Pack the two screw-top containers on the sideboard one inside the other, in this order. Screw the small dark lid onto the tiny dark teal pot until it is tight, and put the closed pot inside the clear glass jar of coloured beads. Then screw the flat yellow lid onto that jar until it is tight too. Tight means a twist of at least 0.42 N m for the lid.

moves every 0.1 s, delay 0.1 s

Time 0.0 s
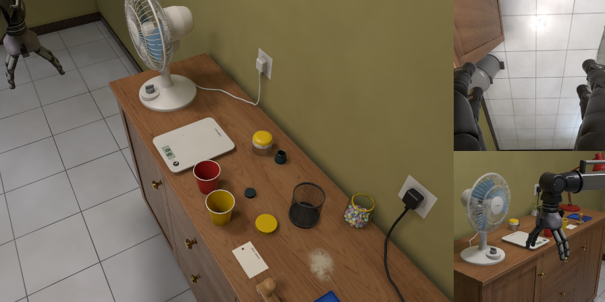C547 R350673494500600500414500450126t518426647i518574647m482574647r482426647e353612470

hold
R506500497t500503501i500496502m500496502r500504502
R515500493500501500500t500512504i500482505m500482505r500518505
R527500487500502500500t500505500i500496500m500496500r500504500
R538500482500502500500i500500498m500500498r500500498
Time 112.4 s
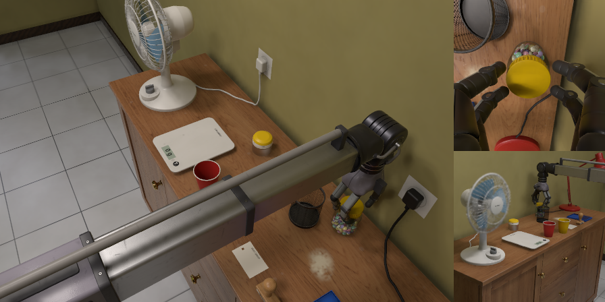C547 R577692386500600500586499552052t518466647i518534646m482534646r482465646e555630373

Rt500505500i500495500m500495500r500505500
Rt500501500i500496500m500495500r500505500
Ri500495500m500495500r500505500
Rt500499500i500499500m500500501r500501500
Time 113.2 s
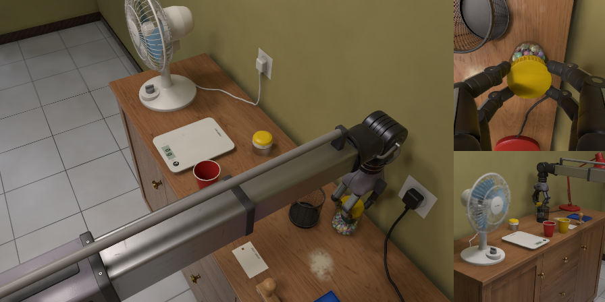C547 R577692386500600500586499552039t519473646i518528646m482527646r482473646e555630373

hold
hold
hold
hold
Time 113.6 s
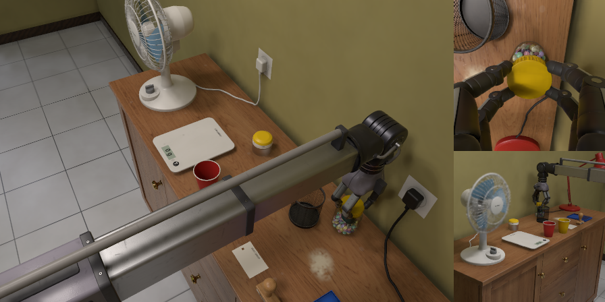C547 R577692386500600500586499552038t520473646i518527646m482527646r482474646e555630372

R500502500
R500506500e500506500
R500507500e499508500
R500506500
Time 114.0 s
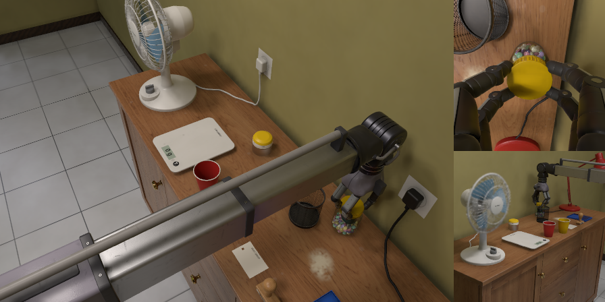C547 R577693386501600501586499552037t520474645i518528645m482527645r482474645e555632373

hold
R502503502i500454477m500455477r500543478
hold
hold
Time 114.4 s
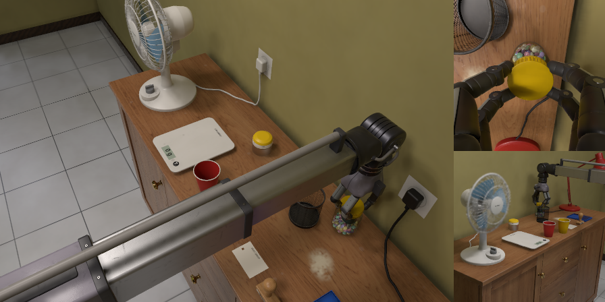C547 R577693386501600501586499552037t520475645i518528645m482528645r482475644e555632373

R502504501500500500500
hold
hold
hold
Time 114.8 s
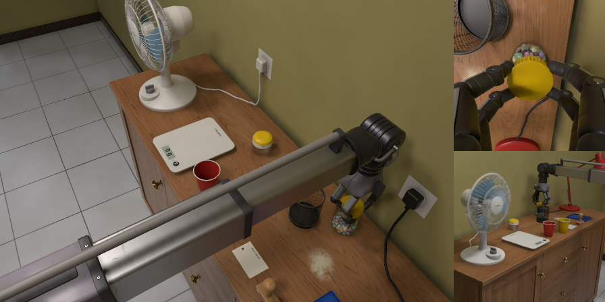C547 R577693386501600501586498552037t520475645i518528645m482528645r482475644e555632372

hold
R502504502
hold
hold
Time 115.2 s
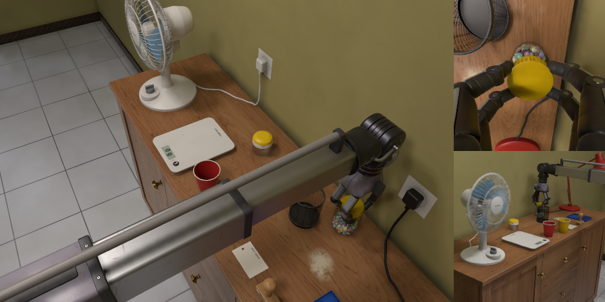C547 R577693386501600501586498552037t520475645i518528645m482528645r482475644e555632372

hold
R502505502500519501500
R502505502500539501500
R502504502500549501500
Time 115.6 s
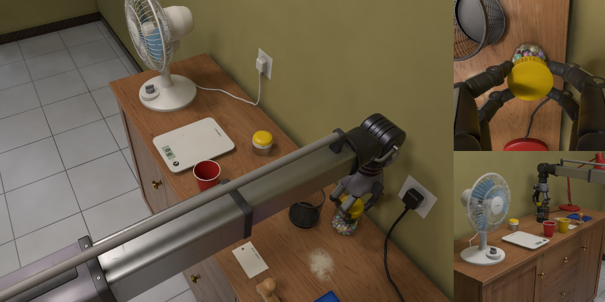C547 R576693386501600502596498529037t520475645i518528645m482528644r482475644e555633372

R503504502500496500500
hold
hold
hold
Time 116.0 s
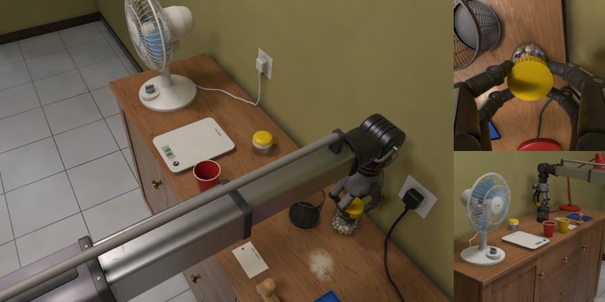C547 R577693386502600502595498532037t520475645i518528645m482528644r482475644e555633372

R503504502499499501500
hold
hold
R502504502500508500500
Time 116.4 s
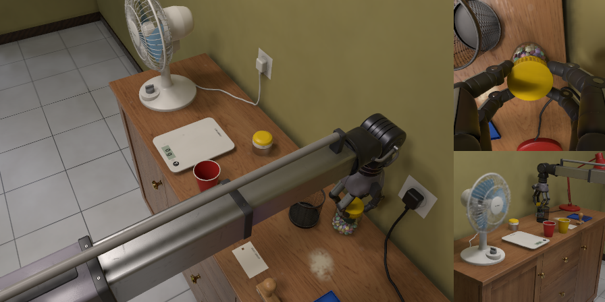C547 R577693386501600502595498531037t520475645i518528645m482528644r482475644e555633372

R502504502500521501500
R503504502500530501500
R503504502500533501500
R502504502500499500500
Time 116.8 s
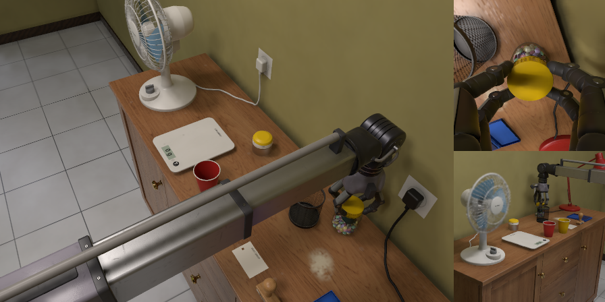C547 R577693386501600502600499497037t520475645i518528645m482528644r482475644e555633372

R502504502500491500500
hold
hold
hold
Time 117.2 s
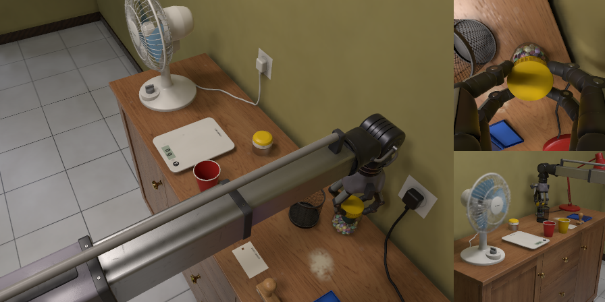C547 R577693386502600502600498505037t520475645i518528645m482528644r482475644e555633372

hold
hold
R503503502500511501500
R503503502500520501500
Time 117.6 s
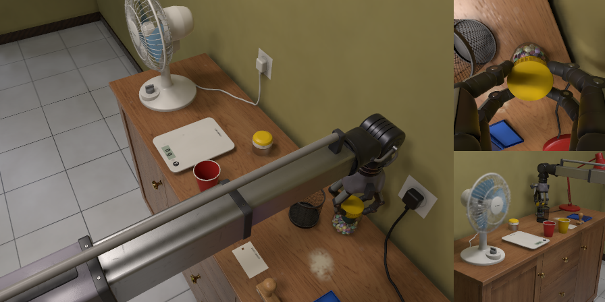C547 R577693386502600502600498500037t520475645i518528645m482528644r482475644e555633372

R503504501500518501500
R502504501
R502503502500500500500
R503503502500500500500
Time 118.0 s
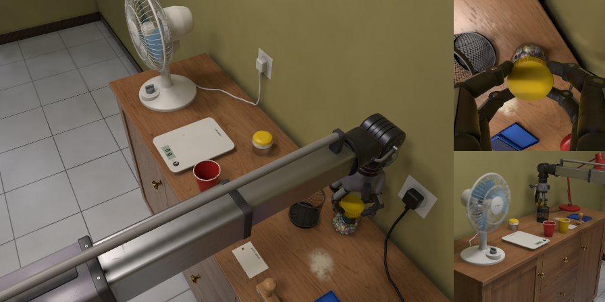C547 R577693386502600502599498487037t520475645i518528645m482528644r482475644e555633372

hold
hold
hold
hold
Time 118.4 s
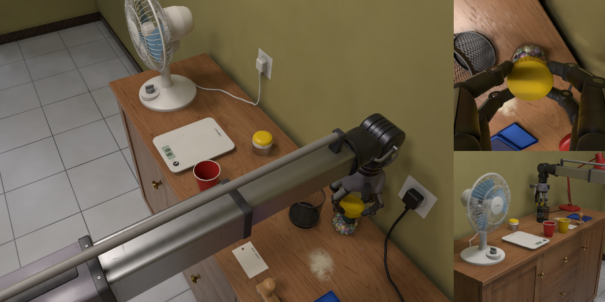C547 R577693386502600502599498487037t520475645i518528645m482528644r482475644e555632372

hold
hold
R502504502
R502505502
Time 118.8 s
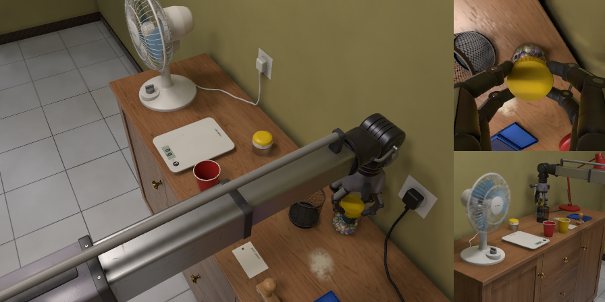C547 R577693386502600502599498487037t520475645i518528645m482528644r482475644e555633372

hold
R502503502500500500500
hold
hold
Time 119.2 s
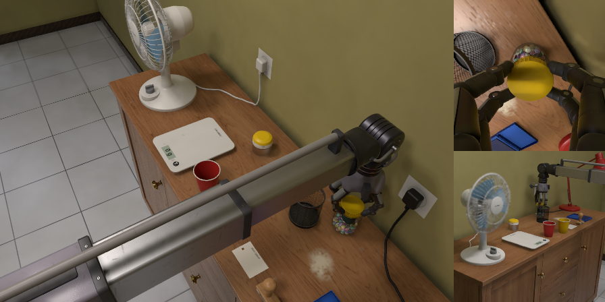C547 R577693386502600502599498488037t520475645i518528645m482528644r482475644e554633372

hold
hold
hold
hold
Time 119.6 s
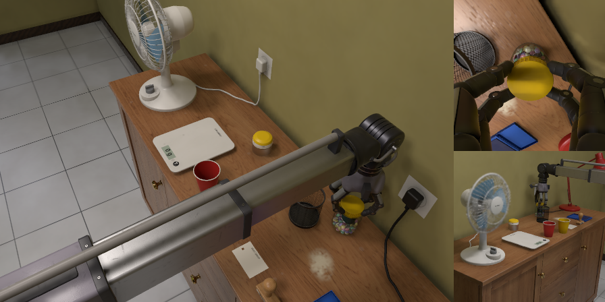C547 R577693386502600502599498488037t520475645i518528645m482528644r482475644e555633372

R503504502
hold
R502503502500500500500
hold
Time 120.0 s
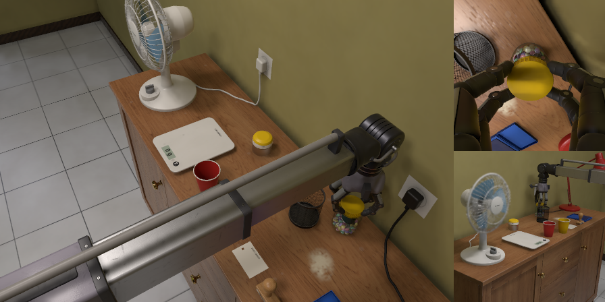C547 R577693386502600502599498488037t520475645i518528645m482528644r482475644e555633372

R503504502
hold
hold
hold
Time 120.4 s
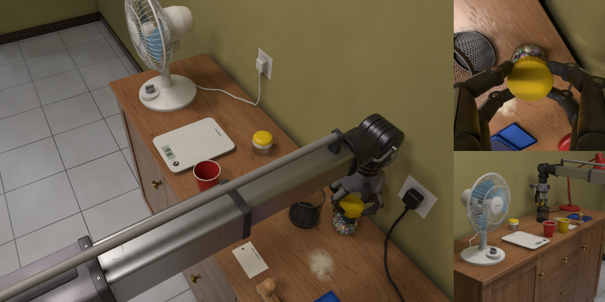C547 R577693386503600502599498488037t520475645i518528645m482528644r482475644e555633372

hold
R503504502500511501500
R503503502500520501500
R503503502500517501500
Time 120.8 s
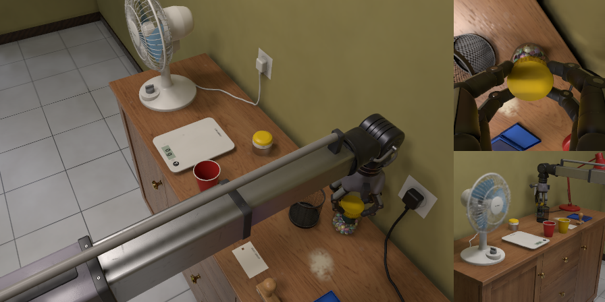C547 R577693386502600502597498476037t520475645i518528645m482528644r482475644e555633372

hold
hold
R502504501
hold
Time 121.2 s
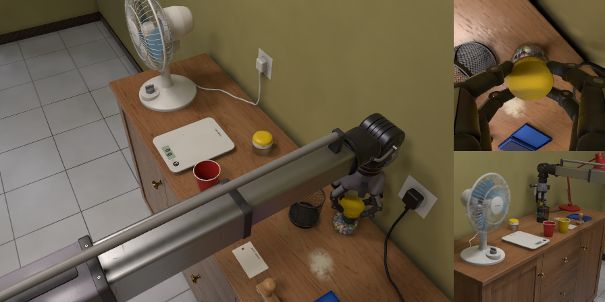C547 R577693386502600502596498471037t520475645i518528645m482528644r482475644e555633372

hold
R502504502500500500500
hold
hold
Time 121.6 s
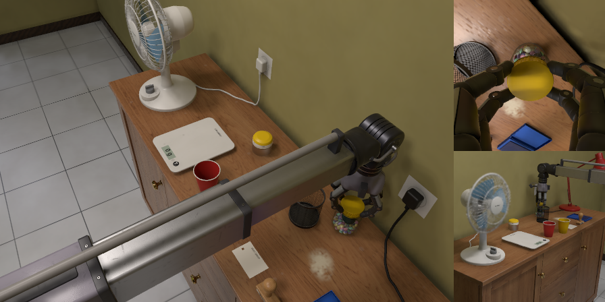C547 R577693386503600502596498472037t520475645i518528645m482528644r482475644e554633372

hold
hold
hold
hold
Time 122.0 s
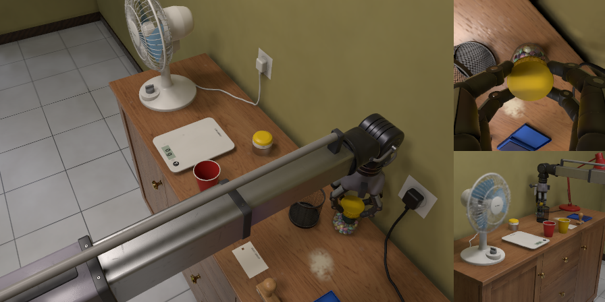C547 R577693386503600502596498472037t520475645i518528645m482528644r482475644e554633372

hold
hold
hold
hold
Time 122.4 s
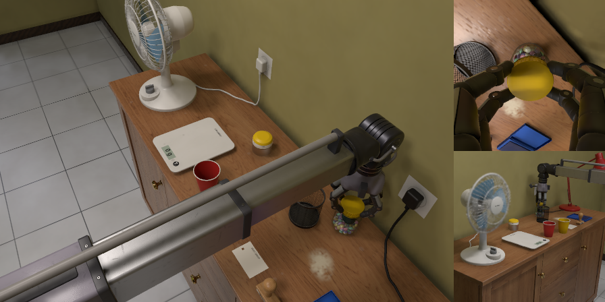C547 R577693386503600502596498472037t520475645i518528645m482528644r482475644e554633372

hold
R503505502
hold
hold
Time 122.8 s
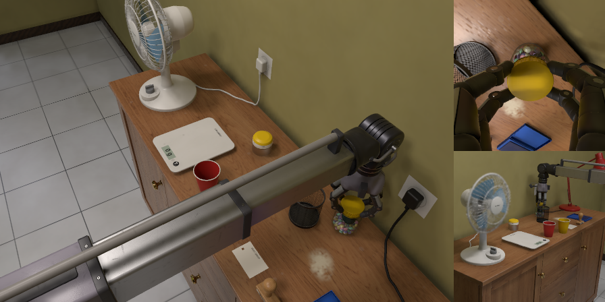C547 R577693386503600502596498472037t520475645i518528645m482528644r482475644e555633372

hold
hold
R503505502500512501500
R503505502500521501500
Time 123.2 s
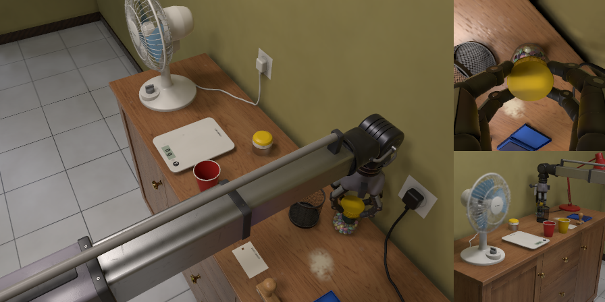C547 R577693386503600502595498468037t520475645i518528645m482528644r482475644e555633372

R503505502500518501500
hold
hold
hold
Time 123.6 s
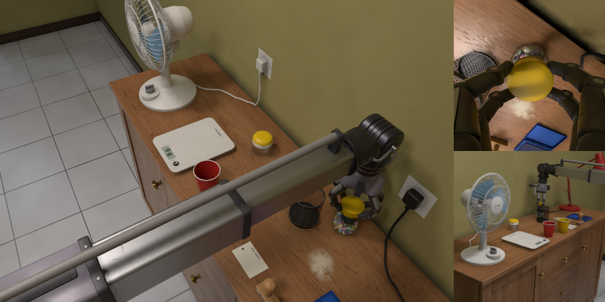C547 R577693386503600502589498455037t520475645i518528645m482528644r482475644e555633373

hold
hold
hold
hold
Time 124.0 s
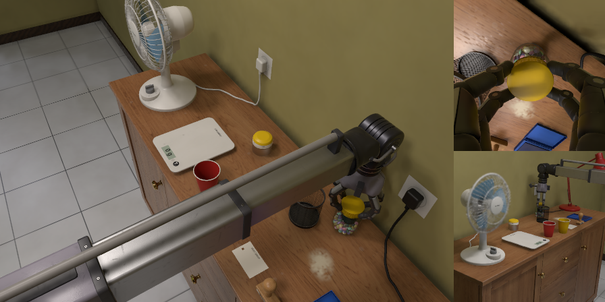C547 R577693386503600502589498455037t520475645i518528645m482528644r482475644e555633373

hold
hold
hold
hold
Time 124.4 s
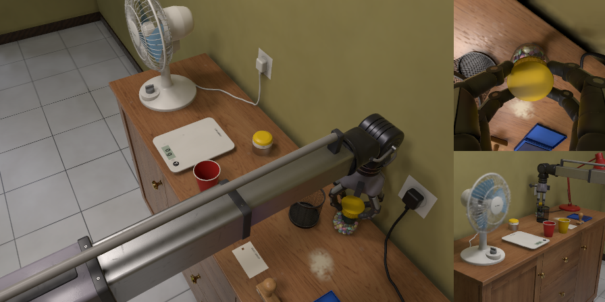C547 R577693386503600502589498455037t520475645i518528645m482528644r482475644e555633373

R502504502
R502501502e500497499
R502498502e500494499
hold
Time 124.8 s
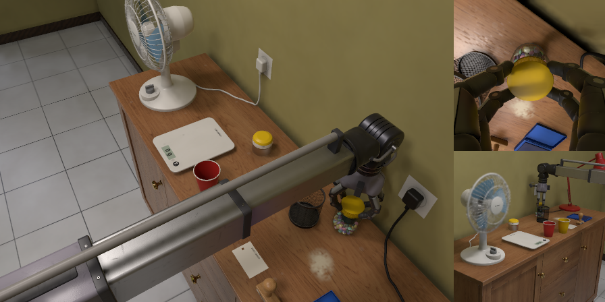C547 R577693386502600502589499455037t520475645i518528645m482528644r482475644e554632372

hold
hold
R502500501
Rt499522492i500466487m500466487r500532487
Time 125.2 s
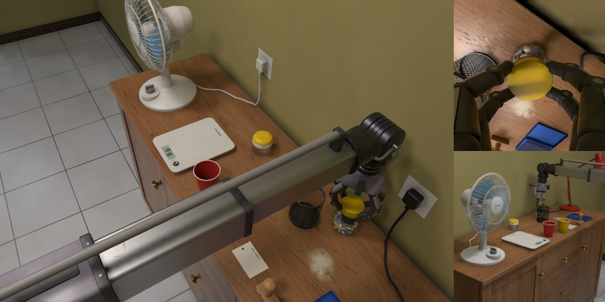C547 R577693386502600502589499454037t520474645i518528645m482527644r482474645e555632372

Rt500507498i500489498m500489498r500510498
Rt500499500i500500501m500500501r500500501
Rt500499500i500501500m500501500r500499500
Rt500499500i500501500m500501500
